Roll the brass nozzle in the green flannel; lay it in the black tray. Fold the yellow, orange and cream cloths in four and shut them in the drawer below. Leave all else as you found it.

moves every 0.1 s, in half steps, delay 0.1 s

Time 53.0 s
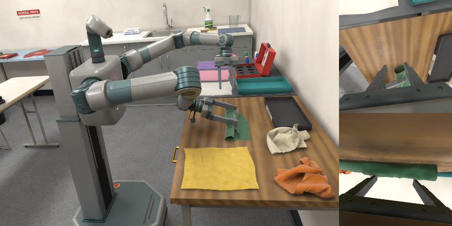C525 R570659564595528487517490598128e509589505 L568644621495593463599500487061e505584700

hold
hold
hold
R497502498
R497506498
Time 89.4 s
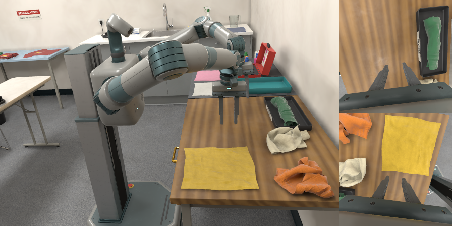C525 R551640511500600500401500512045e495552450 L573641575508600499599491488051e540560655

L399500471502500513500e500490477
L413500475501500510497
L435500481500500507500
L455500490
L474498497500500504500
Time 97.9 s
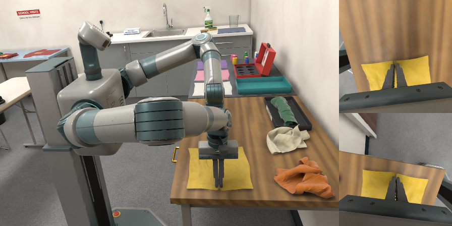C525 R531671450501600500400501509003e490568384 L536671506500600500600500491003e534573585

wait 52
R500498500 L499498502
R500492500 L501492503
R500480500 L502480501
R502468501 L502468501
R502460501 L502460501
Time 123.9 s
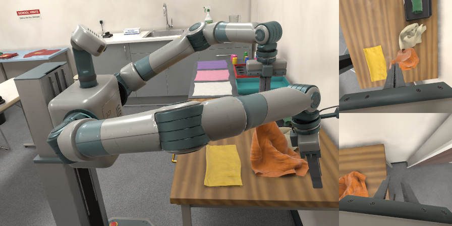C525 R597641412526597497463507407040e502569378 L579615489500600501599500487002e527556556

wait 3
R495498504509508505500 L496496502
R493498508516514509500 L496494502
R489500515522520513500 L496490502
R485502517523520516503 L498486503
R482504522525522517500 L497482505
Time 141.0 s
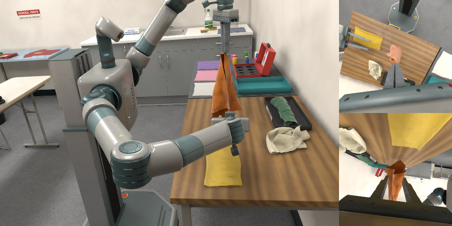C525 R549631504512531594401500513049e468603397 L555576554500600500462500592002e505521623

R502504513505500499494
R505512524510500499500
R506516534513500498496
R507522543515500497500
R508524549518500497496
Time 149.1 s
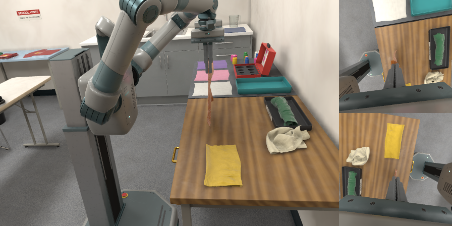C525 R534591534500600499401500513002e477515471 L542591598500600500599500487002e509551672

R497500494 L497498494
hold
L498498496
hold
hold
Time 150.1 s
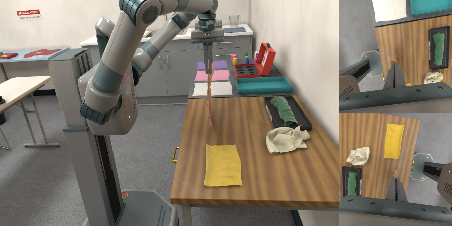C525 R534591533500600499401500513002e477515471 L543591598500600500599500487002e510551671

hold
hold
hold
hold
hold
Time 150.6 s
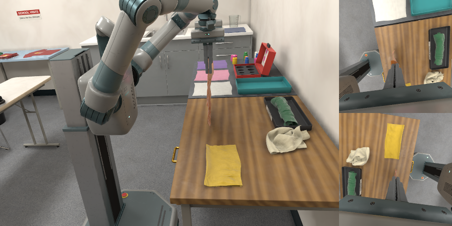C525 R534591533500600499401500513002e477515471 L543591598500600500599500487002e510551671

hold
R498504499 L498504499
R499510497 L499514497
R502520497 L502528497e505510503
R506528497 L505538499e507514504
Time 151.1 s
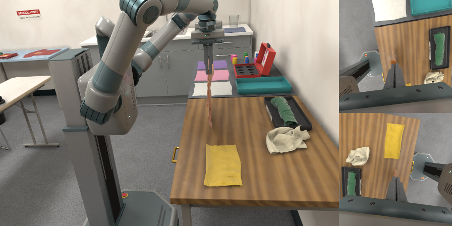C525 R535593533500600499401500513002e478515471 L543594598500600500599500487002e510552672

R509536496 L508548498e509520505
R509540496 L509552496
R509542496 L511554497
R512540495 L514552496
R519540495 L518548497
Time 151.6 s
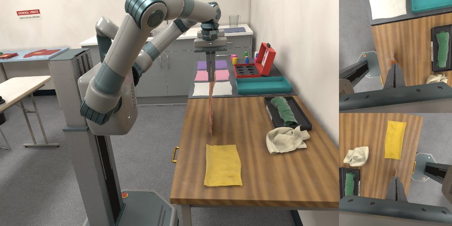C525 R537602533500600499401500513002e482518470 L546606598500600500599500487002e512557673

R524538495e527518504 L524544495
R532540493e533520507 L532540493
R539538493e535524507 L540540491
R545540489e540530507 L544540491
R549540492e542532508 L549540492
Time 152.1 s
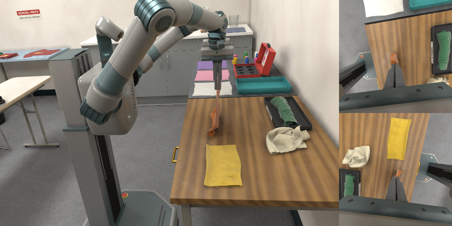C525 R545611532500600500401500513002e489523472 L554616597499600500599501487002e517562671

R547540491e541534510 L549538492501500498500
R547536491e539534509 L547536491
R545536489 L544536491
R544536491e545544498 L543536493
R546538492e548552493 L546538492
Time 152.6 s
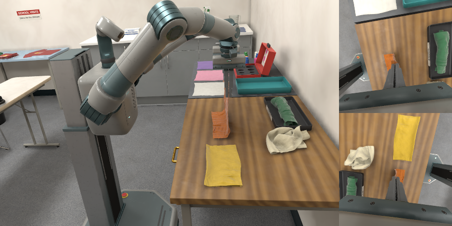C525 R557620531500600500401500513002e498530473 L565625595499600500599501487002e522567667

R546540492 L547540491
R547540491 L547540491
R547540491 L546540492
R544536491 L546536492e520516474
R542534492 L542534492e521516473
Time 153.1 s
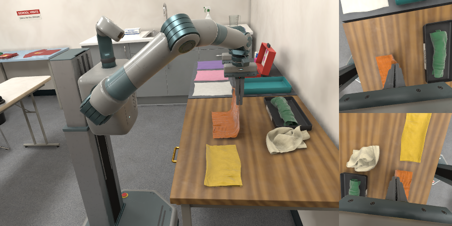C525 R568630529499600499401499513002e506540474 L576634594499600500599501487002e527572663

R537530492 L536528493
R532524493 L532524493
R522518494 L522518494
R514512496 L514510496
L505504499
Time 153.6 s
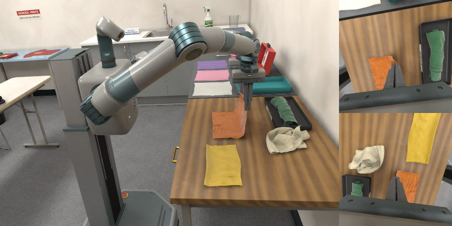C525 R575635528500600499401500513002e511546476 L583640593500600500599500487002e530574659

hold
hold
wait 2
R492502498501500498500 L494502499
R487508499500500496500e501508487 L487506499
R477516500500500493500e500510477 L477512500
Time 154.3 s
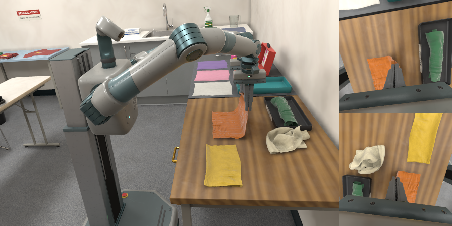C525 R575636528500600500401500513002e511546475 L583640593500600500599500487002e530575659

R470522503499498490500e495504476 L469518501
R466528503498500487500 L466522503
R464530507499500486500 L463524504
R462532506497500485500 L461524503
R459532504497500485500e490488489 L461526503
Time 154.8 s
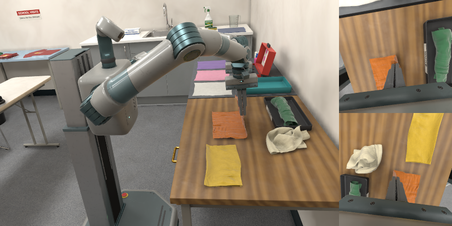C525 R568642529509600499401510513002e508543471 L576645593500600500599500487002e528577664

R459532504497500482500e492494486 L461528503
R457536503498500480500e493492492 L459530504
R456536504498500480500e495494497 L458532505
R453536505498500480500e498498499 L458532505
R455536506498500480500e505510496 L460532505
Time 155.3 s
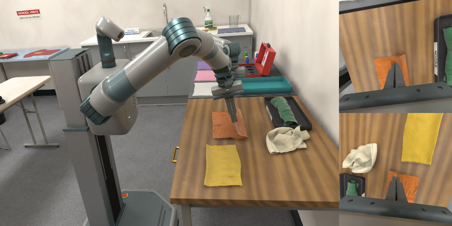C525 R559650530524597496404524512002e505541470 L568652594500600500599500487002e526580669

R458536505498500480500e512518495 L463532504
R460534505498500483500 L464532502
R461534503498500483500 L466532503
R461536503497500482500 L465532505e496512511
R463536504497500482500 L466532503e497512510
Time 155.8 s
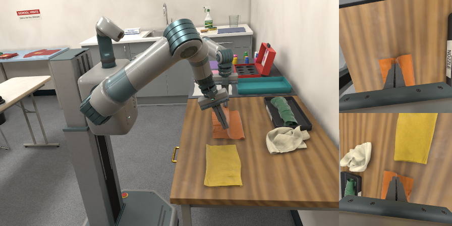C525 R550658532538592495408538512002e507542472 L560660595500600500599500487002e524583672

R465534505498500483500 L468530502e498512508
R468532502499500486500 L473530503
R476526502499500490500 L478526501
R481520501500500493500 L484524500
R488512500 L488520500
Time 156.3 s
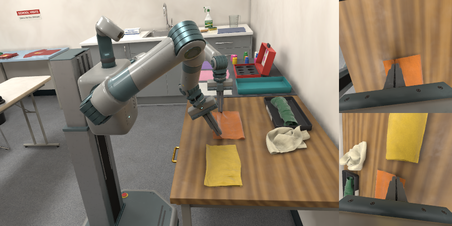C525 R544665532548588494413548511002e511545477 L554667596500600500599500487002e524586674

R494508499499500497500 L493518500
R497504498 L496512500
R497502498498500499510 L497508498500500500510
R496500500500500500507 L494504499500500500507
R496498500500500500503 L491504499500500500511
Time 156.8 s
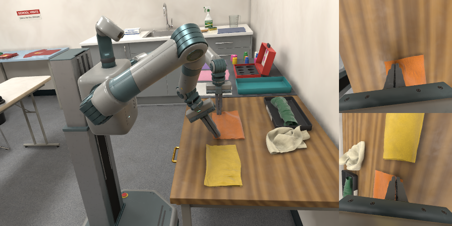C525 R543668533549587493414550511012e512547479 L553671596500600500599500487012e524588674

R494496499 L488502500
R494492499 L486502501500500500514
R488490500501500498503 L484502500
R483488502501500498506 L484502500500500500509
R476484502e490484506 L486502501
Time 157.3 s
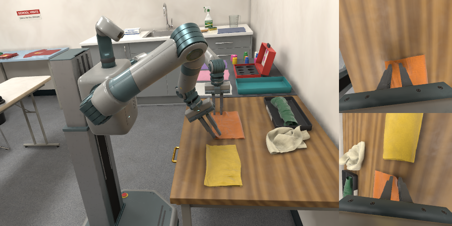C525 R541667533550587493414550511022e512546479 L551671597500600500599500488033e523588675

R473480503500500500500 L486500501
R476476502 L488488500
R478474501499500502500 L491474499
R487466499500500507500 L496452500e494470499
R491460499503500515503 L496436500e492466502
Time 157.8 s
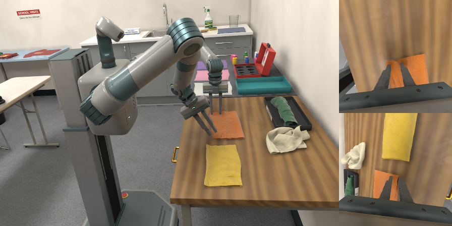C525 R537662533549587493414550511021e508541479 L549668597500600500599500488034e522586676

R494460499504500521500 L497438498e494468499
R494466499504500521500 L497450498
R496478500503500515500 L498470499
hold
hold
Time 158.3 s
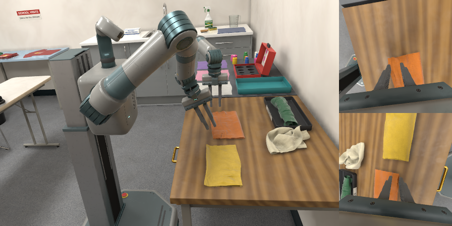C525 R536655533538592495408538511024e503536474 L549658597500600500599500488034e521581676

hold
hold
B500499500
B501492500
B502479500
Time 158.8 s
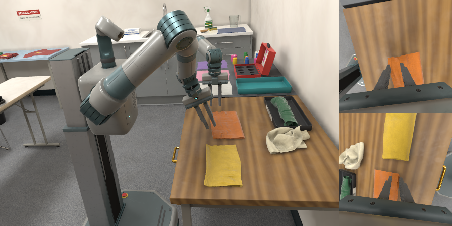C525 R535655533537593495408537511024e503536472 L549658596500600500599500488034e521581675

B503464501
B504453501
B505445500
B505442500
B504444501
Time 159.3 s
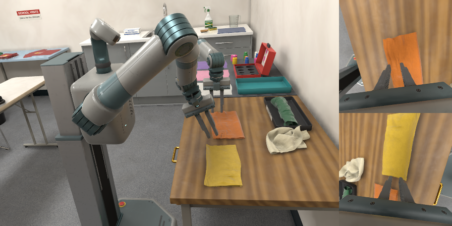C525 R534655506537593495408537511024e502536446 L548657569500600500599500488034e520581649

B504451501
B503461500
B502473500
B501487500
hold
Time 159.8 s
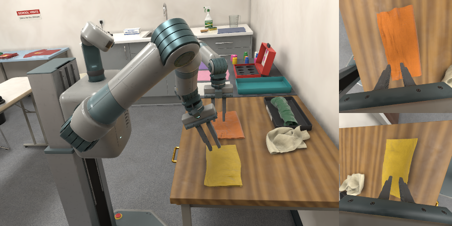C525 R533655487537593496408537511024e501536428 L546657551500600501599500488034e518581632

hold
hold
hold
hold
hold
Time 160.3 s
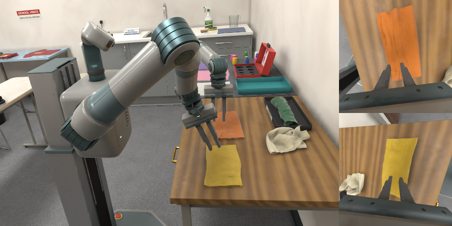C525 R534655488537593495408537511024e501536428 L547658552500600500599500488034e518581631

hold
hold
R502492497504500500500 L501490498
R506482494508500502500 L505482496499500497500
R512470488514500504500 L510468494500500496500
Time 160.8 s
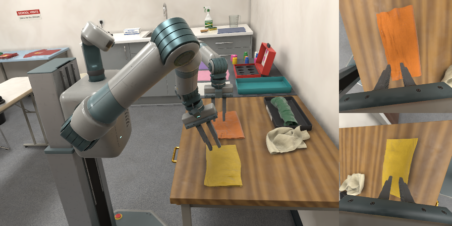C525 R534654488536593497408536512024e501536425 L547656552500600500599500488034e518580631

R518460485519500504500 L513460494500500493500
R524456482524498507500 L520452493500500493500
R527454481528498507500 L523452493500500493500
R530462480528498507500 L528456491499500490500
R533470480528498507500e479540409 L531466490499502490500
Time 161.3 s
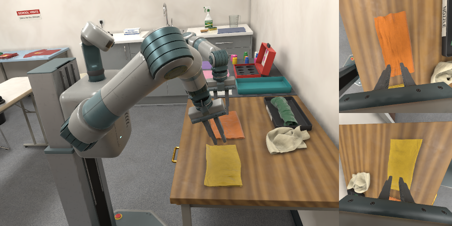C525 R539646485532594512406530516024e496538409 L551648551505600499599495488034e518577630

R534480478528498507500 L537476489499502490500
R538486478529496505503 L546484485500500488500
R545492475530494504500 L560488477498500487500e516492472
R553494473533494503500 L574490469497500485503
R558492472535494504500 L587490463498500483500
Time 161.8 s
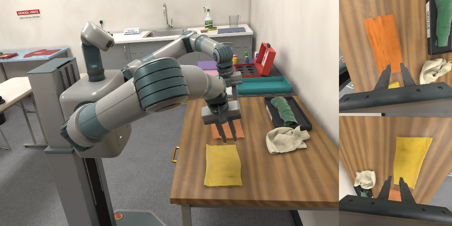C525 R550642480525590536404520519027e492554385 L564643547515599498598485487035e520574626

R562492469536494502503 L596490459499500481500
R566492467537492503500 L605490455498500480500
R567492465537492503500 L611490453496500479500e534506441
R570490464537492503500 L614490451496500479500e533502436
R569490466537494503504 L615490449496500479500
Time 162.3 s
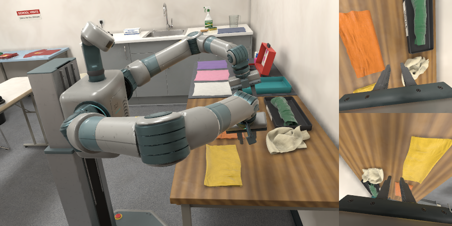C525 R565640472519577561402510518030e492578372 L588642537528596497595472488037e527575613

R566490467536494502500 L613492450498500480500
R562490469534494501500 L609492452498500480503
R558490472531494502500 L602492456497500482500
R552492475529494503504 L592492461497500482500e526516436
R544492480524496502500 L580492466497500485500e520510442
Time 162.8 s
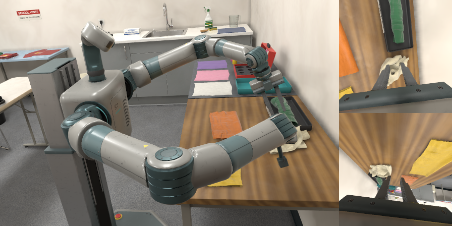C525 R578639466514561578401503515039e494593370 L611641527539592495591461488040e533577601

R538492483521496500500 L566494471498500487500e517510447
R527492486514498499500 L547496479499500490500
R517496491509498501500 L531496486498500492500
R508496498504500500500 L516496493
hold
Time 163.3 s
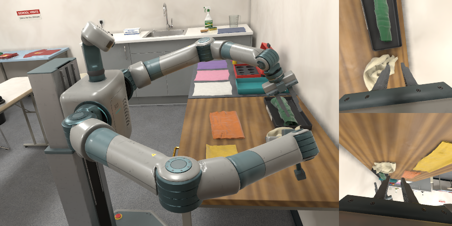C525 R585638462511550586401500512038e498602374 L623640522546589495588454489040e537579591

hold
R497498501
hold
L499498502
hold
R498498503
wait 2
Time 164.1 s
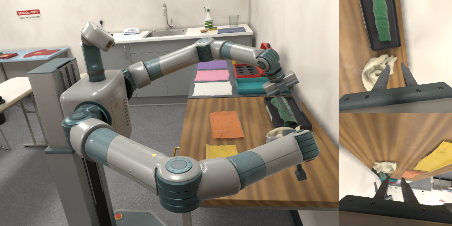C525 R586638462511550586401500513038e498603374 L624640522547588494588453489040e537579591

R498496503
hold
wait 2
L499502502501500505500
L501508503501500510503
L503518502503500518500
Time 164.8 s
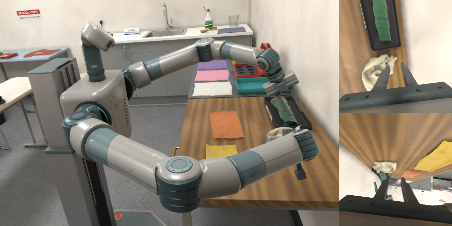C525 R586638463511550586401500513038e498603374 L624640522545589495588455489041e537579590

L506528501504500525500
L507534500504500528500
L507536500504500528500
L506536501503500523500
L506534501502500517500
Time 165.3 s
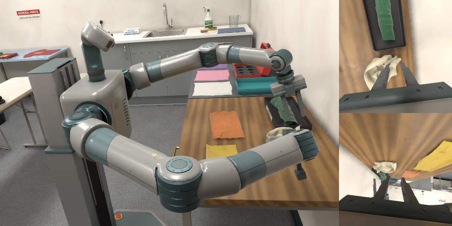C525 R586638463511550586401500513038e498603374 L626646522529596497595471488043e540584579

L506536501501500510500
L506536501
L506538501
L505538503
L503530502
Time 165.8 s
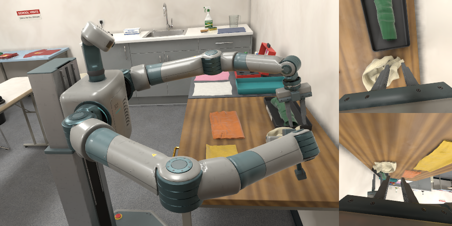C525 R586638463511550586401500513038e498603374 L628656522520598497597480487043e542591570

L500522500
L500512500
hold
hold
L496498502500500500492
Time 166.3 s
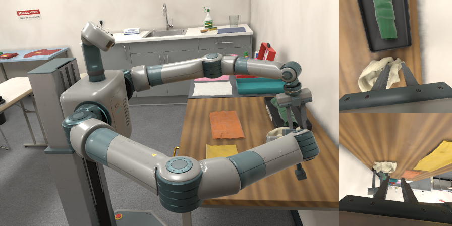C525 R586638463511550586401500513038e498603374 L629660522521598497597479487043e542593569

hold
hold
hold
L497498501500500500492
hold
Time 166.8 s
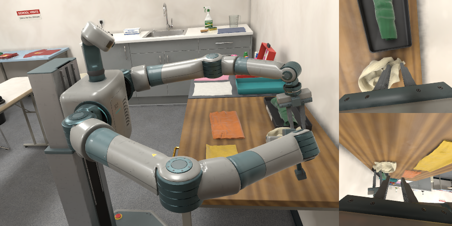C525 R586638463511550586401500513038e498603374 L629660522520598497597479487027e542593569

hold
L496498502
hold
hold
hold
hold
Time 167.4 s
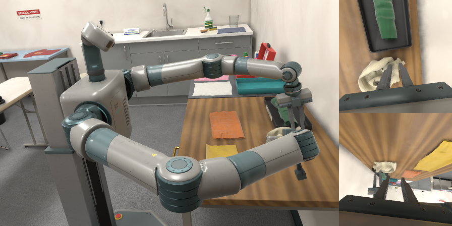C525 R586638463511550586401500513038e498603374 L629660522520598498597480487027e542593569

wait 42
L496498502500500500490
hold
hold
hold
L497498501501500498493
hold
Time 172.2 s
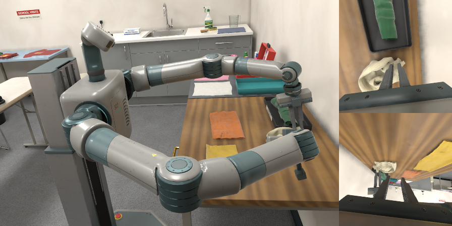C525 R586638463511550586401500513038e498603374 L629660522520598498597480487012e542593569

hold
hold
L496498502498500499494
L496498502498500499494
L498498503500500500495
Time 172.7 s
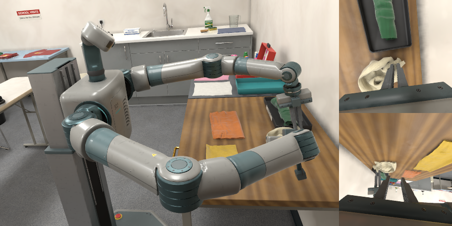C525 R586638463511550586401500513038e498603374 L629660522521598498597479487010e542593569

L496498502500500500495
hold
L496498502
hold
hold
hold
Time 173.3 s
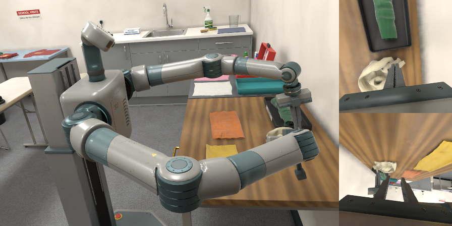C525 R586638463511550586401500513038e498603374 L629660522521598498597479487002e542593570

hold
L498498503
hold
hold
L496498502
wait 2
L495490501e501492487
R497498501 L493480500
L489464498
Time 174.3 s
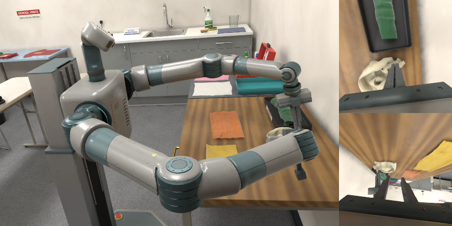C525 R586638463511550586401500513038e498603374 L629660522521598498597479487002e542591570

R497498498503500499500 L486454496
R497498498 L484442495
R496496495503500499500 L482432494
R496496495503500499500 L479424492
R494496494504500500500 L476422493499500502500
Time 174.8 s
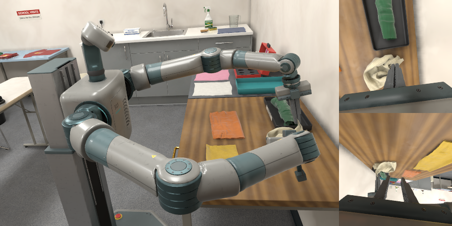C525 R586638462511548587401500513038e497604373 L626648521521598498597479487002e541584571

R494496494504500500500 L476422493
R494496494505500499497 L476426493e492460486
R494496494505500499500 L476430490
R494496494505500499500 L473432491
R495494493505500499500 L469432489
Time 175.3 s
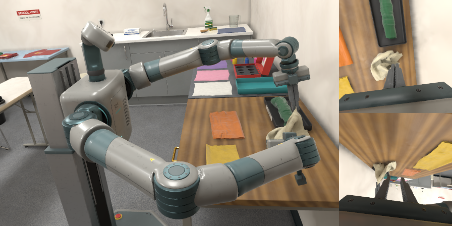C525 R585637460511545588401500513035e496605372 L622633518521598497597479488002e539577571

R495496493505500499500 L469430489
R493496492507500500500 L467430490501500503500
R493494492507500500500 L463430488
R493494492507500500500 L461432487
R493494492505500499500 L460430486501500503500e483462481
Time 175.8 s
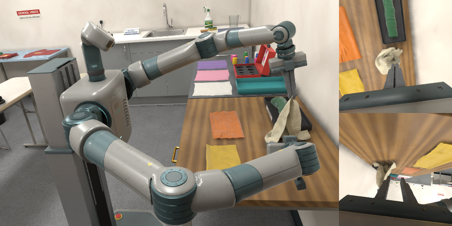C525 R584637458512540591401500513035e494608370 L614616515520598498597480487002e536567570

R493496492505500499500e497508498 L461432487
R493494492507500500497e498506499 L461434487501500503500
R494494490507500500497 L463438488
R495494493507500500500 L464442490501500503500
R495496493505500499500 L464444490500500504500
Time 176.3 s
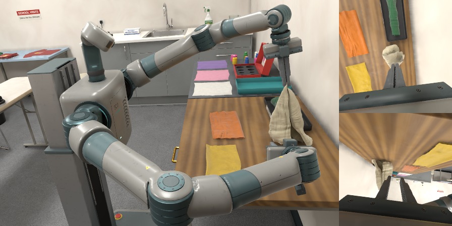C525 R583636455512535593401500513032e493610369 L607602511518598498597482487002e532558567

R495496493505500499500 L462446489500500504500
R495494493505500499500 L462444489501500505500
R494494494505500499500 L459442490500500507500
R494494494505500499500 L459444490500500507500
R496496495 L459446490500500507500
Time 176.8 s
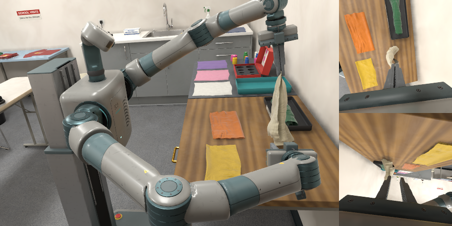C525 R583635453512531594401500513032e492611368 L600591509515599499598485487002e530553564

R496496495504500500500 L461450491500498507500
R496496495503500499497 L463452492500498507500
R497498498503500499500 L466458494500500507500
R497496498503500499500 L471466495501500505500
L477476496
